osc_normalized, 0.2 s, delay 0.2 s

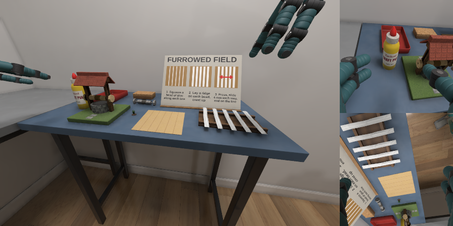R 434 -219 1011, 13 23 -96, -89 46 -1, 126, tips 0 -75 146, 12 74 147, -12 74 147. L 580 364 946, 80 -41 -43, -42 -90 9, 74, tips 0 47 145, 12 -44 147, -12 -44 147. Base. Head -5 25. Camera 193 -8 990, 90 -8 -42, -9 -100 0

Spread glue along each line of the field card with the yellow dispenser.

[0.000, 0.000, 0.000, 0.000, 0.000, 0.000, -1.00, 0.000, 0.000, 0.000, 0.000, 0.000, 0.000, 0.000, 0.000, 0.000, 0.124, 0.064, -0.129, 0.022, -0.085, -0.176, -0.20, 0.000, 0.000, 0.000, 0.000, 0.000, 0.000, 0.000, 0.000, 0.000, 0.000, 0.000, 0.000, 0.000, 0.000]
